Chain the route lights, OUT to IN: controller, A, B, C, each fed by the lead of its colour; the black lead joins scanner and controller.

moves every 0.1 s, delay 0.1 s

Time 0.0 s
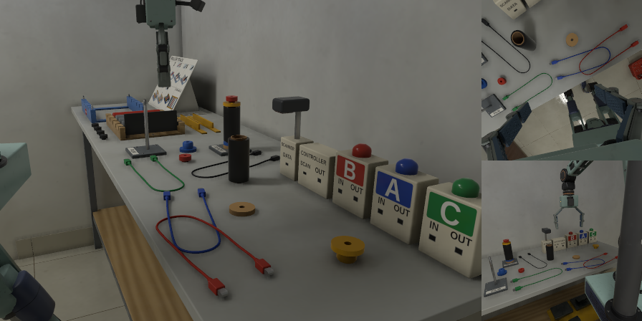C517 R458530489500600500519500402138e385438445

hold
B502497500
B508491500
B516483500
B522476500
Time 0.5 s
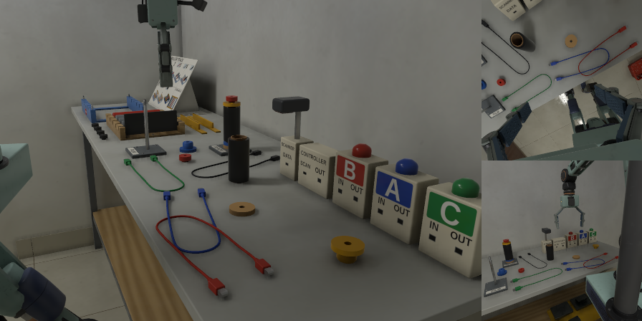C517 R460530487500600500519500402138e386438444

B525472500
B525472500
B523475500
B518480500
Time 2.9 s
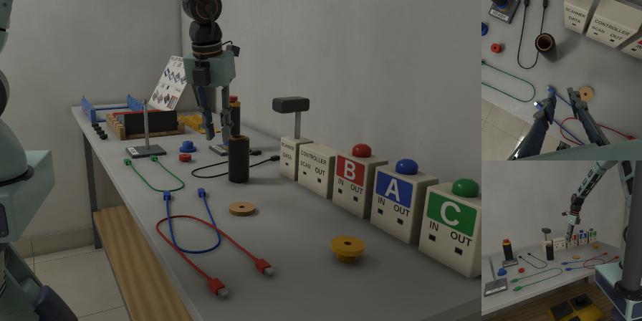C517 R487559490509597525594501465030e419442435

R483524510507474499500
R484528510507474499500
R485532509507474500500
R490533506506479500500
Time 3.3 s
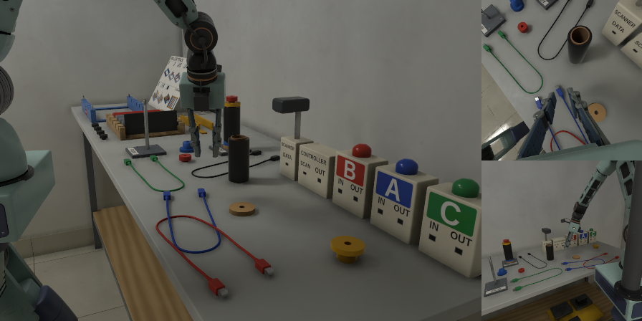C517 R480570494498593536600500504030e426444433

R495530504504485500500
R497524502502492500500
R499518500501497500500
R500510499
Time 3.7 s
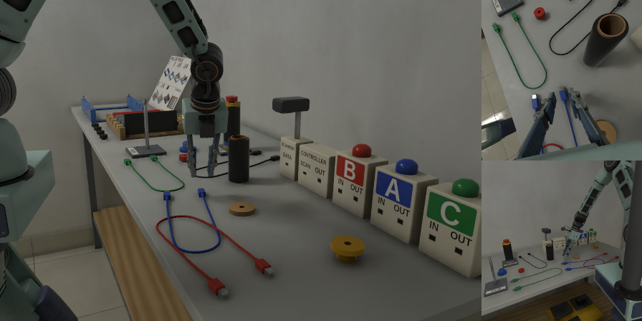C517 R477583496491591540597500523030e441452432

R500505500
hold
R500500500
hold
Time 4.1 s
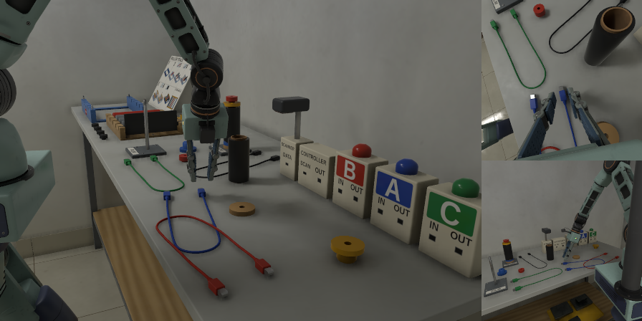C517 R477585496491591540597500523030e442453432

hold
R500507499
R500514498
R500519498
R499520498
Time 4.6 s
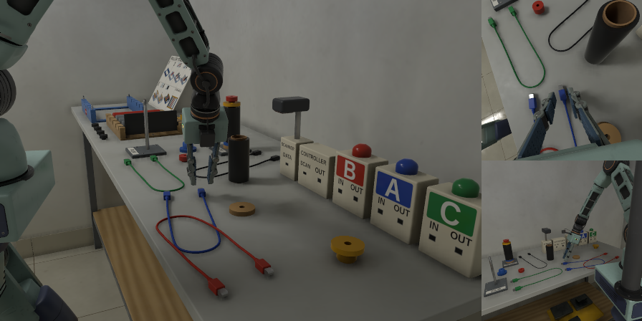C517 R477588495491591540597500523030e444454432

R499517499
R500512499
R500506500
R500502500499500500500
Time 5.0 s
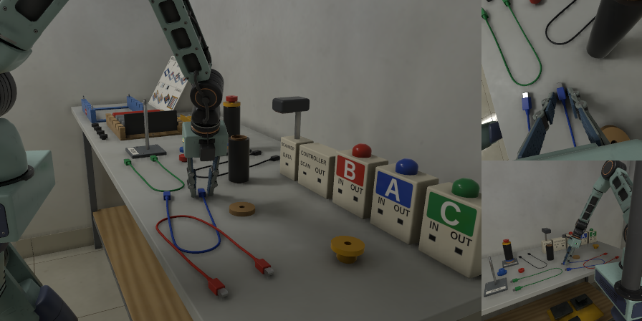C517 R477595495491591540597500523030e450458431

hold
R500502500500500500490
R500502500500500500490
R500502500500500501490
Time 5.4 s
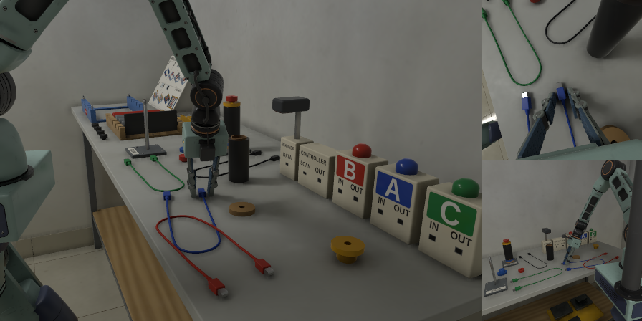C517 R477595494491591540597500523027e450458432

R500502500500500501477
R499502500
hold
hold
